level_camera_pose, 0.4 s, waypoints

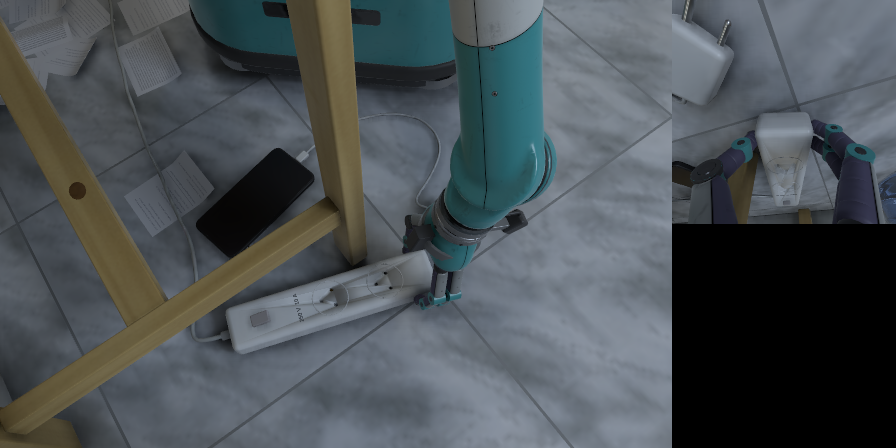R 50 661 232, -27 96 -8, 30 0 -95, 47, tips 0 -31 121, 10 31 123, -10 31 123. Camera 688, -7 91 41, 100 7 0
R512665308473596492530500405047t500500500i500500500m500500500

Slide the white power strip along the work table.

R517665307474596492531500405033t500534487i500471492m500471492
